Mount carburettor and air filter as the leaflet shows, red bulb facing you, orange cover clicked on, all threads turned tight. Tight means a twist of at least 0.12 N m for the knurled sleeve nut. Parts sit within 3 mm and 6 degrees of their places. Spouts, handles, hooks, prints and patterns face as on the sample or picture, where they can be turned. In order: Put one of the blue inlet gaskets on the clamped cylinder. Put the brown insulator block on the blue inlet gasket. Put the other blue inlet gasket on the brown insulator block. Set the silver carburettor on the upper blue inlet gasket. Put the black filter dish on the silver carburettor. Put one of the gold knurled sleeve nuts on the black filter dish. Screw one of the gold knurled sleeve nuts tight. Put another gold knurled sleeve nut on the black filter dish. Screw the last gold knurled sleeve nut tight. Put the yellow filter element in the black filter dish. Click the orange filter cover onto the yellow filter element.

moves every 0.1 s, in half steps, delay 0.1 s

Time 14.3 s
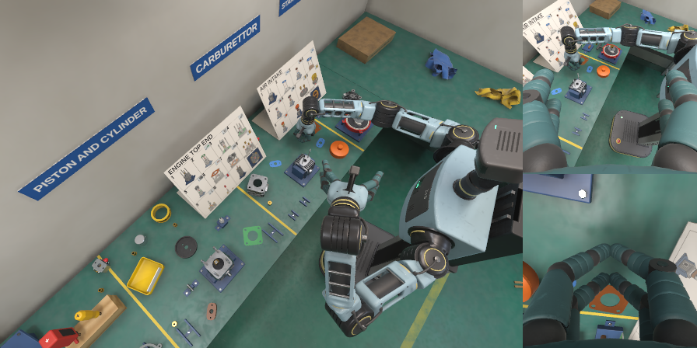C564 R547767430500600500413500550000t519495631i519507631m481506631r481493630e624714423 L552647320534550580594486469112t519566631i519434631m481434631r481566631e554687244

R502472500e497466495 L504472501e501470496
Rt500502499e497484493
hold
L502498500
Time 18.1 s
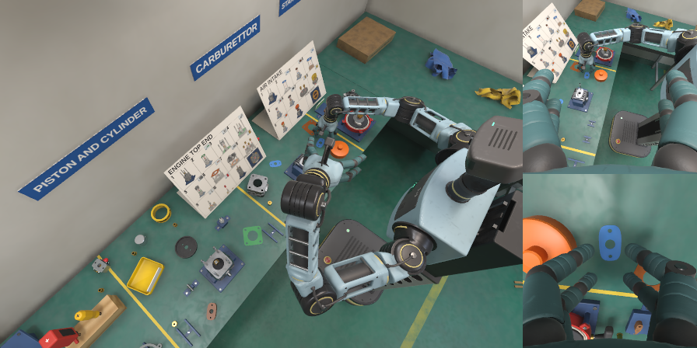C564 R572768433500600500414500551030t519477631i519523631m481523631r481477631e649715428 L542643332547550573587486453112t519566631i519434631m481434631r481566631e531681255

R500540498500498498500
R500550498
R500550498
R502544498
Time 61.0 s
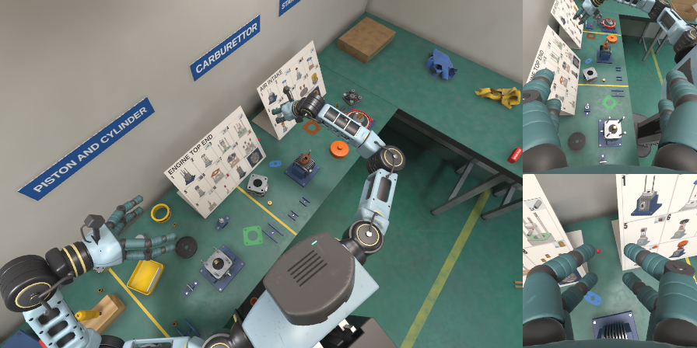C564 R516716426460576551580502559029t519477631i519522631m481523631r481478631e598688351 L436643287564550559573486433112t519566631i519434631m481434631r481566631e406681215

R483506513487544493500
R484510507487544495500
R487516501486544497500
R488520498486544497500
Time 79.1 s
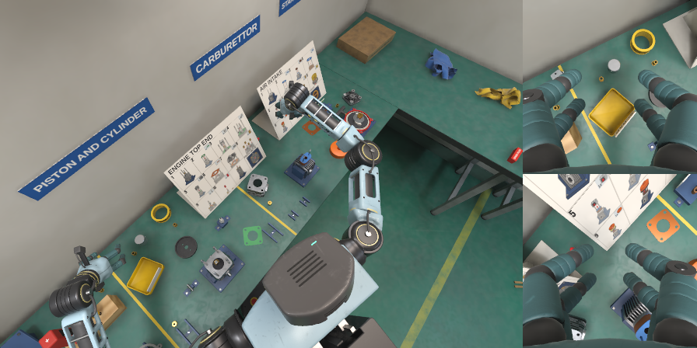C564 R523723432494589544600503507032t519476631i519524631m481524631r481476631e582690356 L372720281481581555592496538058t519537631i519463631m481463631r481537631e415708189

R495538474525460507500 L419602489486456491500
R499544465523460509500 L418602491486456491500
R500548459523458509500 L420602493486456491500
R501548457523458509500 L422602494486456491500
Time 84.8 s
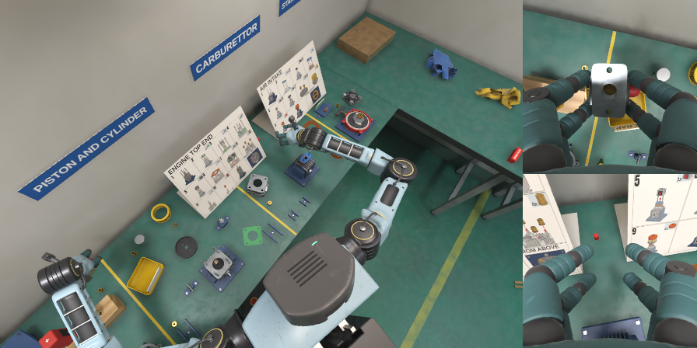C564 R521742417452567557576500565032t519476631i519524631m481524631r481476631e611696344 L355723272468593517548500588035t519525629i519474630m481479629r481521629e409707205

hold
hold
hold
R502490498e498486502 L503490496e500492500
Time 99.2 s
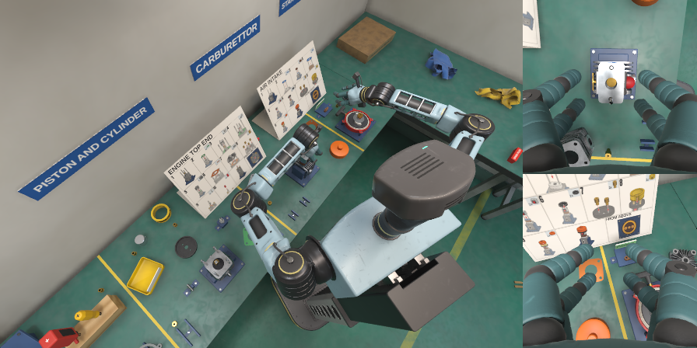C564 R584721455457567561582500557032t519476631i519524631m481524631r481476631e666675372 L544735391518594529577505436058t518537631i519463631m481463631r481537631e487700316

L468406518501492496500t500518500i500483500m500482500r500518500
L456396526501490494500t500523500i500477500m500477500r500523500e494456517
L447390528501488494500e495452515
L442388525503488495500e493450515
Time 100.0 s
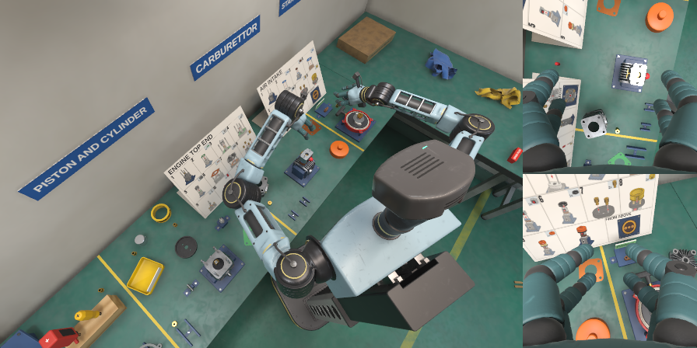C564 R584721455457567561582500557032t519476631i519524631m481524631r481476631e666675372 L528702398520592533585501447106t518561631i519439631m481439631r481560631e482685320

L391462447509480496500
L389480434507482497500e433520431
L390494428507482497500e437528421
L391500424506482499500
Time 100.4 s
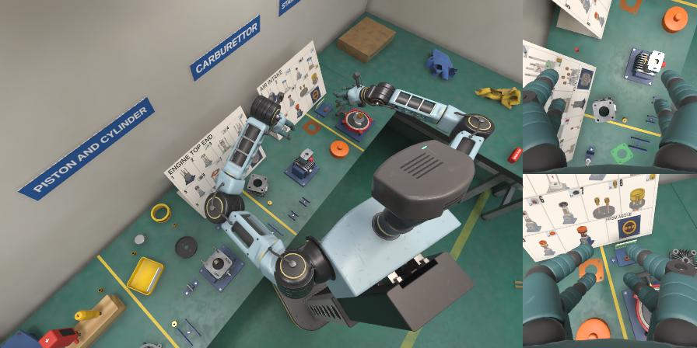C564 R584721455457567561582500557032t519476631i519524631m481524631r481476631e666675372 L507693389518589541591501458106t518561631i519439631m481439631r481561631e470685310

L392502422506480499500
L392502422506480499500
L392502422508480500500
L392502422508482500500
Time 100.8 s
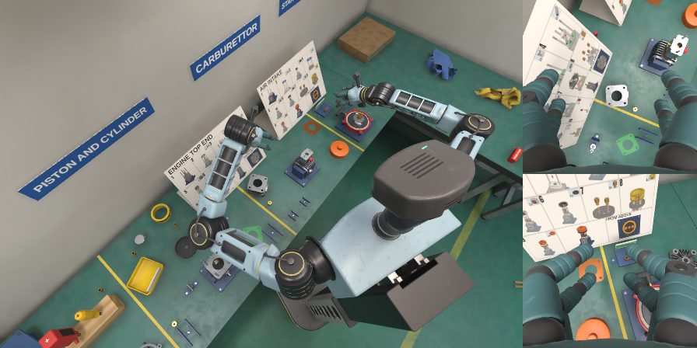C564 R584721455457567561582500557032t519476631i519524631m481524631r481476631e666675372 L487693377513587548595502470106t518561631i519439631m481439631r481561631e459689294

L392502422506482499500e469508393
L392502422507482497500
L391502424507480497500
L391502424506480499500
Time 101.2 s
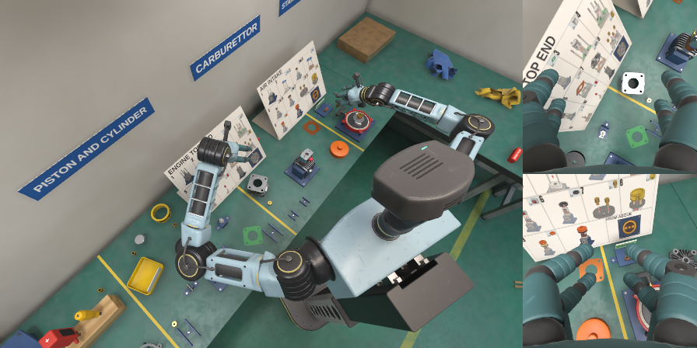C564 R584721455457567561582500557032t519476631i519524631m481524631r481476631e666675372 L470693365509584553598502479106t518561631i519439631m481439631r481561631e453690274

L393502425506480499500
L393500425508482500500
L394500423508480500500
L396502423506480499500e513444399
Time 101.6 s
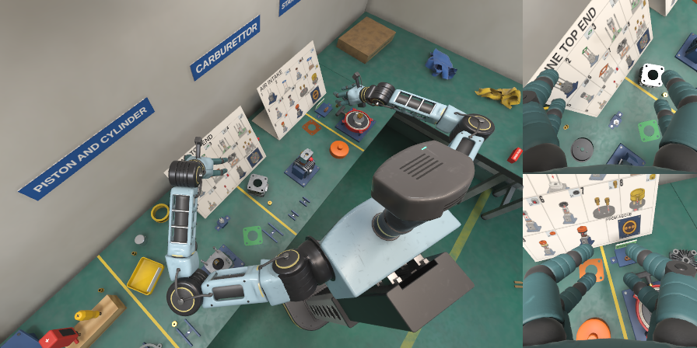C564 R584721455457567561582500557032t519476631i519524631m481524631r481476631e666675372 L448694351503581558600501492106t518561631i519439631m481439631r481561631e451686254

L408506430506482499500e519444410
L422510441506486501500e519478439
L431516447506488501500e519530467
L431534439506486501500
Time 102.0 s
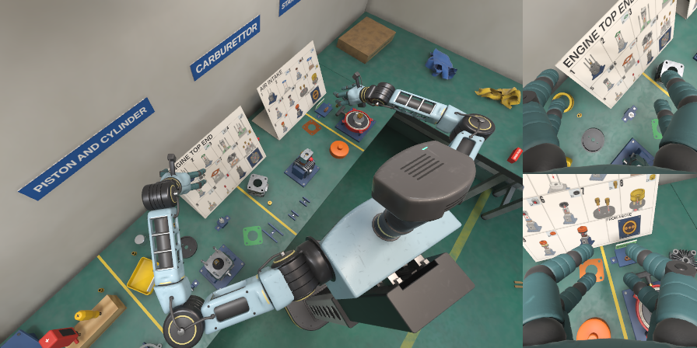C564 R584721455457567561582500557032t519476631i519524631m481524631r481476631e666675372 L434694341498579562600501502106t518561631i519439631m481439631r481561631e454678238

L427554428506482499500
L435576421504482499500
L447594420504482499500
L466608428502484500500
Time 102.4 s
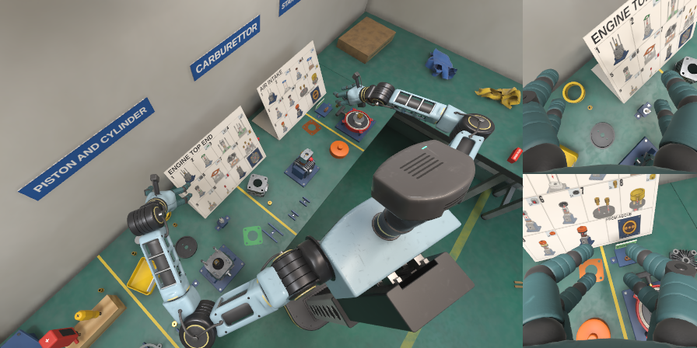C564 R584721455457567561582500557032t519476631i519524631m481524631r481476631e666675372 L421702330493576565599500510106t518561631i519439631m481439631r481561631e460693234

L481616437502486500500
L495622446502490500500
L502624449502492500500
L506624450502492500500
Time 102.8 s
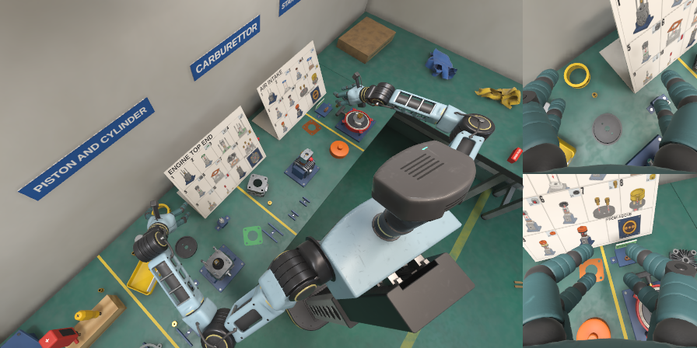C564 R584721455457567561582500557032t519476631i519524631m481524631r481476631e666675372 L416724317488574566598500519106t518561631i519439631m481439631r481561631e471707229

L506622450502492500500
L508622453502492500500
L507620455502492500500e559538492
L507610457e552534497
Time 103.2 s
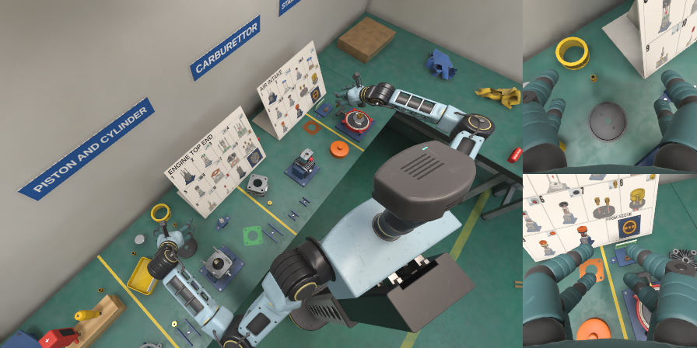C564 R584721455457567561582500557032t519476631i519524631m481524631r481476631e666675372 L416743310485573567597499523106t518561631i519439631m481439631r481561631e483715225

L506594462502494500500
L504574470
L503556478500496502500
L503534486
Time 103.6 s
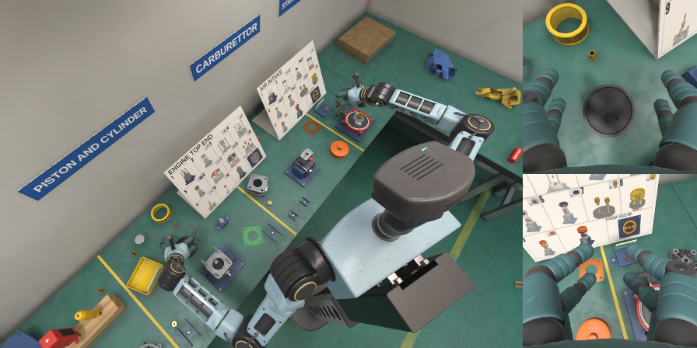C564 R584721455457567561582500557032t519476631i519524631m481524631r481476631e666675372 L417761304482572567597499526106t518561631i519439631m481439631r481561631e491720225

L502516492
L501504496500498500500
hold
hold
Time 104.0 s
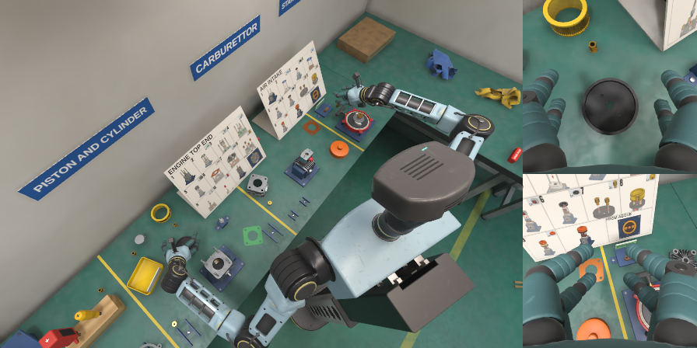C564 R584721455457567561582500557032t519476631i519524631m481524631r481476631e666675372 L417765302481572567596500527106t518561631i519439631m481439631r481561631e492721225

hold
hold
L502498500
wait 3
L502520500
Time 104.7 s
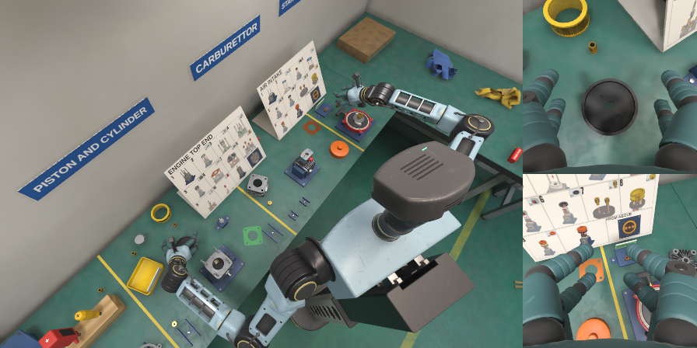C564 R584721455457567561582500557032t519476631i519524631m481524631r481476631e666675372 L417765302481572567596500527106t518561631i519439631m481439631r481561631e493721225

L501540504
L501552504
L500550502
L500544500
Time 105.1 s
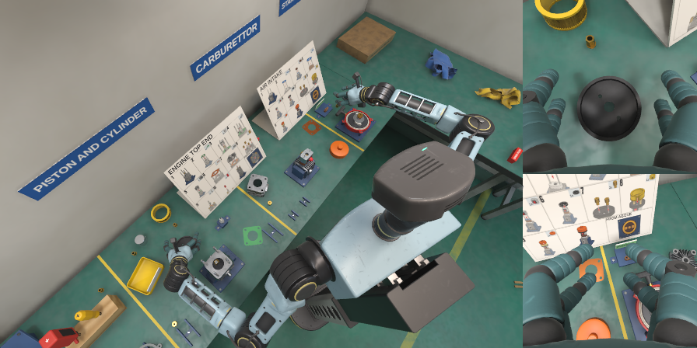C564 R584721455457567561582500557032t519476631i519524631m481524631r481476631e666675372 L417771303481572567596500527106t518561631i519439631m481439631r481561631e493722227

L500536498
L502522498
L502510498
hold
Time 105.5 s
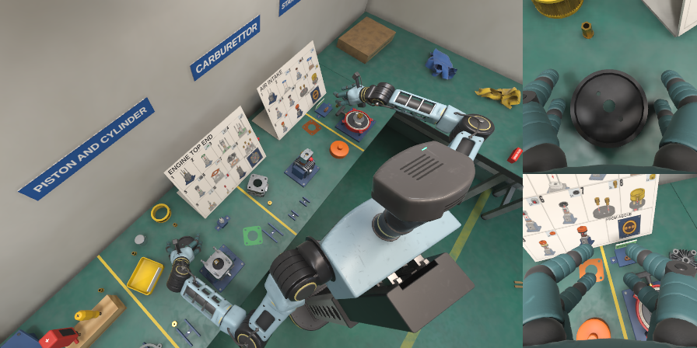C564 R584721455457567561582500557032t519476631i519524631m481524631r481476631e666675372 L417778303481572567596500527106t518561631i519439631m481439631r481561631e493724229

Lt500494500i500506500m500506500r500494500
Lt500497501i500504501m500503501r500497501
Lt500492501i500513502m500513502r500487502
Lt500496500i500504500m500504500r500496500
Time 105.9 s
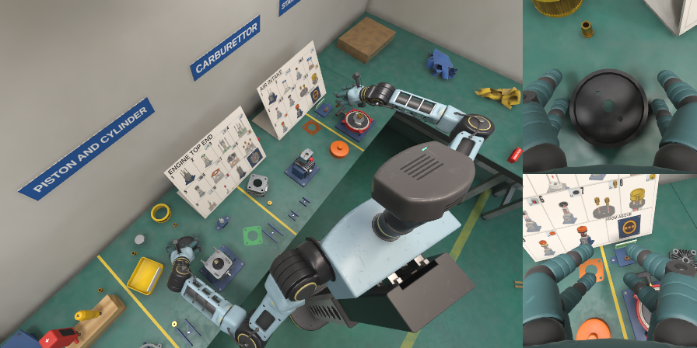C564 R584721455457567561582500557032t519476631i519524631m481524631r481476631e666675372 L417778303481572567596500527098t518557632i519443632m481443632r481557632e493724229

Li500502499m500502499
Lt500497499i500501499m500495499r500504499
Lt500496501i500506501m500506501r500494501
Lt500488501i500519501m500520501r500480501
Lt500481500i500529499m500532499r500469499
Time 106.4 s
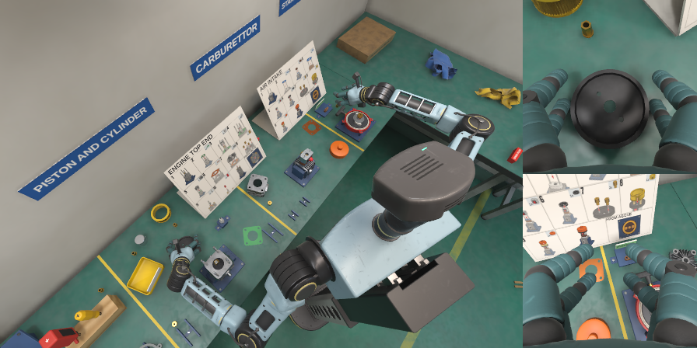C564 R584721455457567561582500557032t519476631i519524631m481524631r481476631e666675372 L417778303481572567596500527087t518552631i519448631m481445632r481555632e493724229

Li500525498r500471499
Lt500510499i500486499m500500499r500500499
hold
Li500478499m500501499r500500499
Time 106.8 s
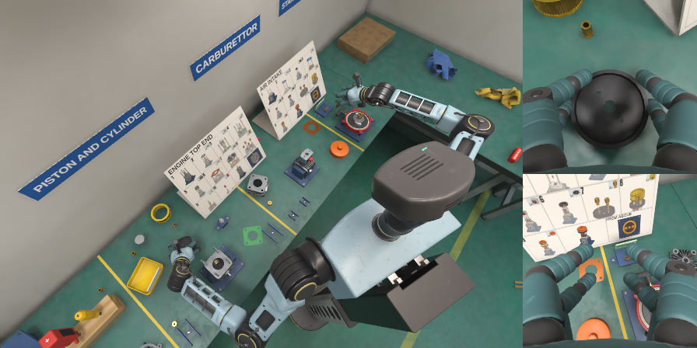C564 R584721455457567561582500557032t519476631i519524631m481524631r481476631e666675372 L417778303481572567596500527050t518537632i519471632m481448632r481551632e493724229

hold
Li500496499m500503500r500498500
Lr500497500
L500494498m500504500
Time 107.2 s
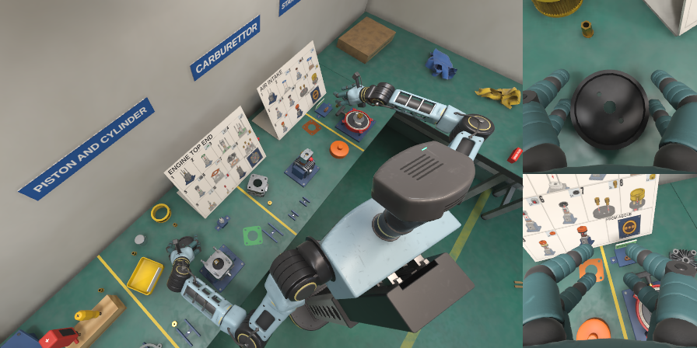C564 R584721455457567561582500557032t519476631i519524631m481524631r481476631e666675372 L417778303481572567596500527085t518551631i519450631m481448631r481553631e493724229

L500476498e502498498
L502452500502502500500m500504500r500496500
L502432511502504500500
L504418521500508500500m500504501
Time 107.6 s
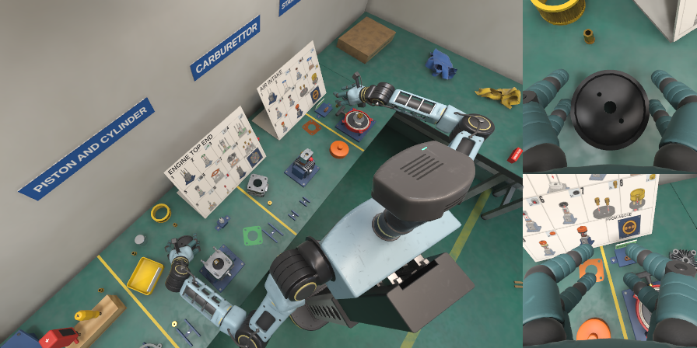C564 R584721455457567561582500557032t519476631i519524631m481524631r481476631e666675372 L417774303481572567596500527085t518551631i519450631m481448630r481552630e493723228

L505402536500512500500m500505501r500495501
L505392546500516500500e457478501
L505384552500516500500e449478510
L507382555500518500500r500495501
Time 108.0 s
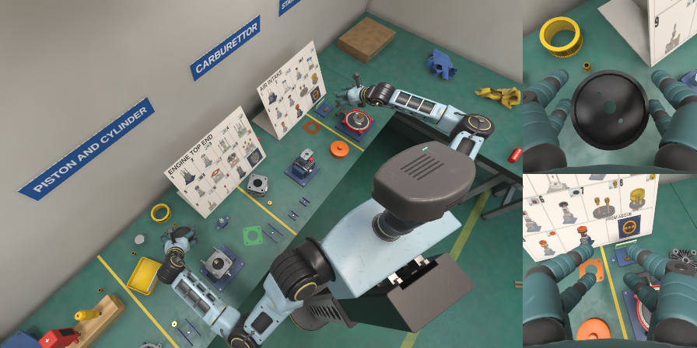C564 R584721455457567561582500557032t519476631i519524631m481524631r481476631e666675372 L418758309485572568598500521085t518551631i519450631m481448631r481552630e488720226

L512384558502518500500m500506501r500494501
L520388561502520500500
L531396566502524500500
L542404572500528500500m500507501r500494501
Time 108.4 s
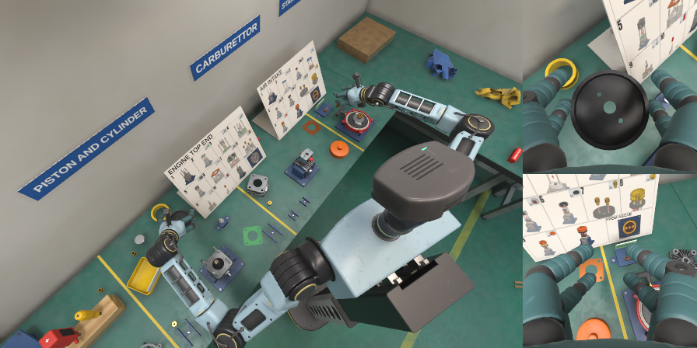C564 R584721455457567561582500557032t519476631i519524631m481524631r481476631e666675372 L420738319492572569599500511085t518551631i519450631m481448631r481552631e478715229

L557420577500532500500e445468540
L569434582500534498500r500493501
L581454582502534498500m500507501
L589468582502536498500
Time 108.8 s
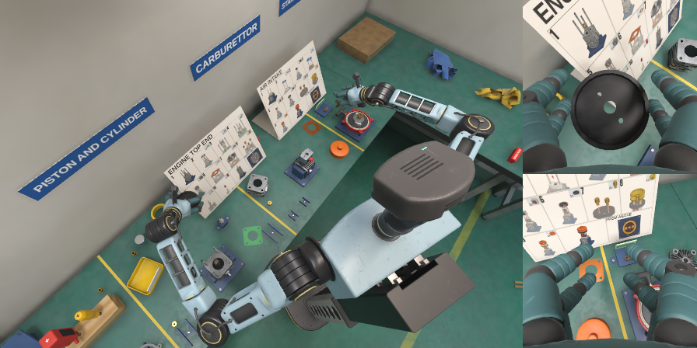C564 R584721455457567561582500557032t519476631i519524631m481524631r481476631e666675372 L431722335507572569600500490085t518551631i519450631m481448631r481552631e468708235

L597484582502536500500m500508501
L600492580502538500500e477502563
L602498580502538498500r500492502e484512574
L602498580502538498500e491518584
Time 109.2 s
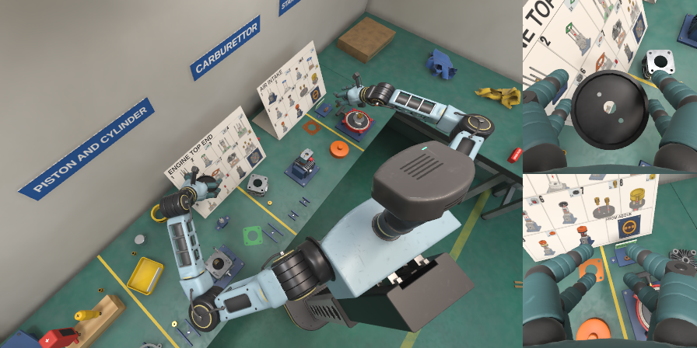C564 R584721455457567561582500557032t519476631i519524631m481524631r481476631e666675372 L448719349521572566595500469085t518551631i519450631m481448631r481552631e462706244

L602498580502536498500m500508501e497518591
L604498581502536500500m500509501e502518597
L604498581502536500500e509516602
L604500581502538500500r500491500e514514607
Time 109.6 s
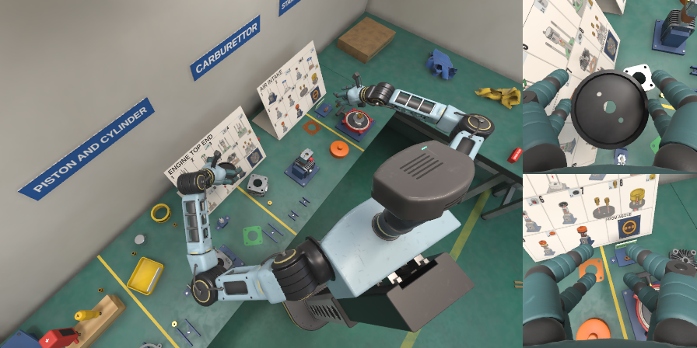C564 R584721455457567561582500557032t519476631i519524631m481524631r481476631e666675372 L466719363535572559586500449085t518551631i519450631m481448631r481552632e461709259

L603498583502538498500
L603498583502538498500
L605498583500536498500
L606498581500536500500m500510501
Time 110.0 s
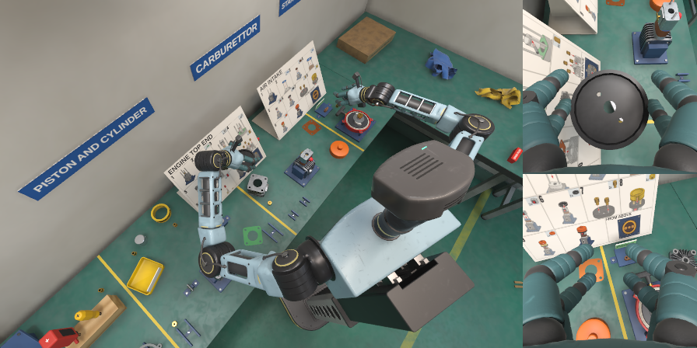C564 R584721455457567561582500557032t519476631i519524631m481524631r481476631e666675372 L484719378548572550572499431085t518551631i519450631m481448631r481551631e464710277

L606498581502536500500
L606500579502536500500r500491501e553478609
L607504575502538500500e562476605
L610510568502540500500r500490501e569470600
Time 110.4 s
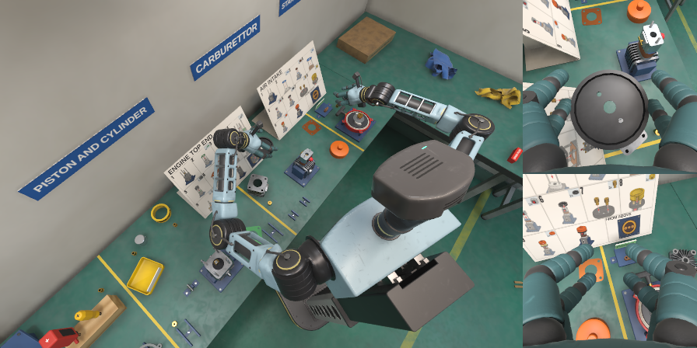C564 R584721455457567561582500557032t519476631i519524631m481524631r481476631e666675372 L502719392558572538556499417085t518551631i519450631m481448631r481551631e470707296

L615520555502542500500m500511501
L615528538502542500500
L604534520502540500500
L591536507502536500500
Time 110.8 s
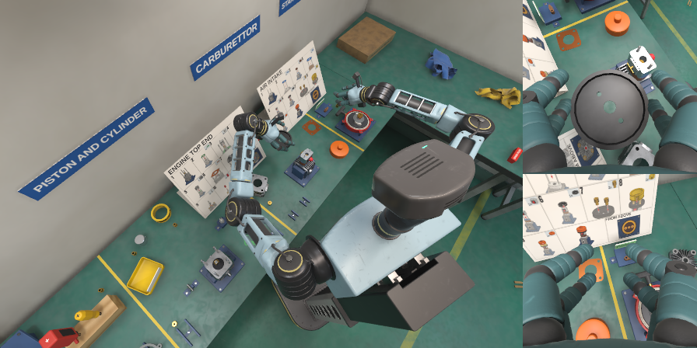C564 R584721455457567561582500557032t519476631i519524631m481524631r481476631e666675372 L521723401565572522533499406085t518551631i519450631m481449631r481551631e482702312

L572532499502528498500
L552526495502520498500m500512501
L530514494502512500500
L513506495r500489500
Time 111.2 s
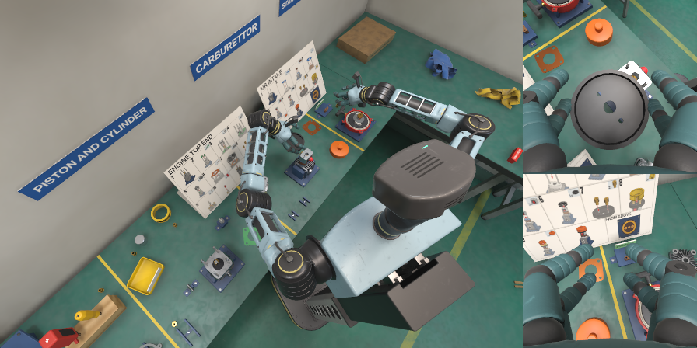C564 R584721455457567561582500557032t519476631i519524631m481524631r481476631e666675372 L534729401569572511517500401085t518551631i519450631m481449631r481551631e490700318

L505500497500502500500
hold
L499498496r500489501
hold
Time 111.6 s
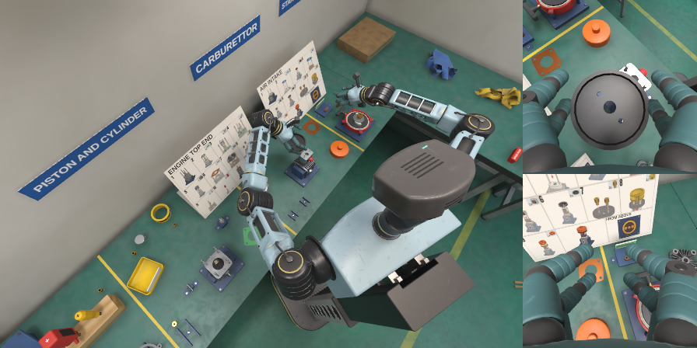C564 R584721455457567561582500557032t519476631i519524631m481524631r481476631e666675372 L535729401569572510515500401085t518551631i519450631m481449631r481551631e492700319

Lm500513501
hold
L508500491
L522502484
L536502475500498500500r500488502
L545504469
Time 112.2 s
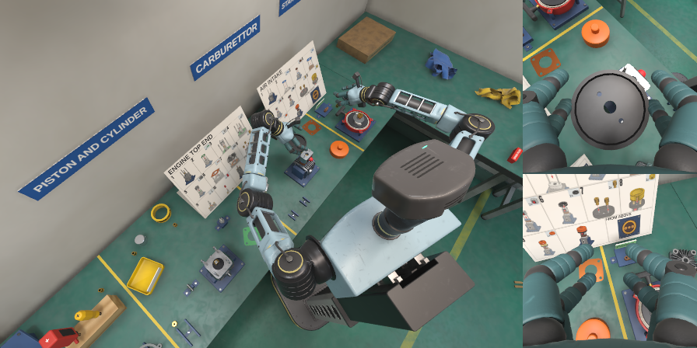C564 R584721455457567561582500557032t519476631i519524631m481524631r481476631e666675372 L536730400569572510515500401085t518551631i519450631m481449631r481551631e491701318

L550504467
L548504467500498500500m500513501
L541506472r500487501e511526486
L527512479
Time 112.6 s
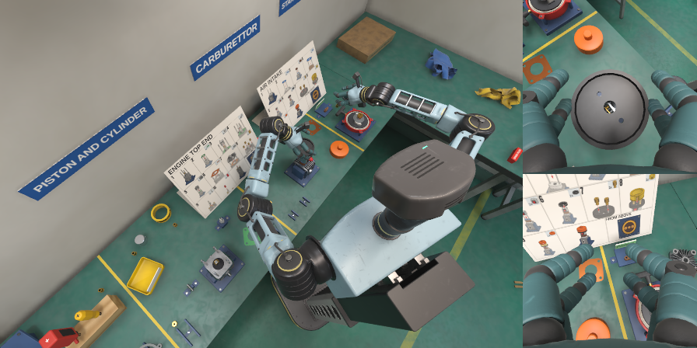C564 R584721455457567561582500557032t519476631i519524631m481524631r481476631e666675372 L544731395568572511517500401085t518551631i519450631m481449631r481551631e491706315

L515512487
L506508493
hold
Lm500514501
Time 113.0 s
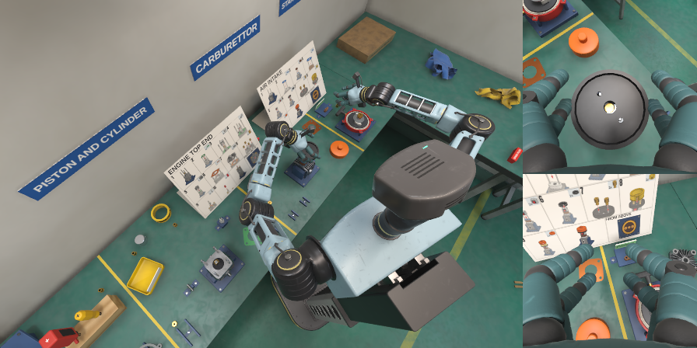C564 R584721455457567561582500557032t519476631i519524631m481524631r481476631e666675372 L548733393568572512517500401085t518551631i519450631m481449631r481551631e493709313

hold
Lr500486500
hold
hold
L499498496
L497498495
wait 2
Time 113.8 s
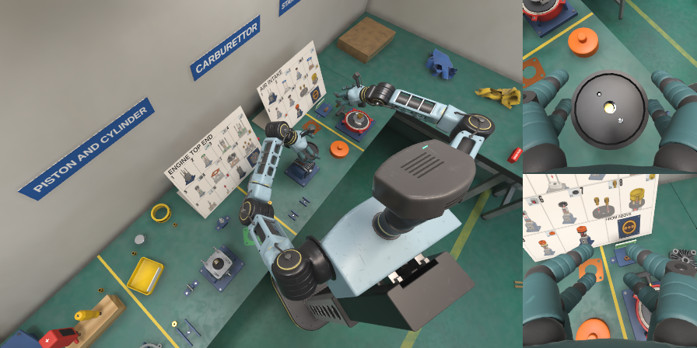C564 R584721455457567561582500557032t519476631i519524631m481524631r481476631e666675372 L548733393568572512517500401085t518551631i519450631m481449631r481551631e493709313

hold
Lr500486501
L502500498
L502504498m500515501
L502506498
L500506498m500515500
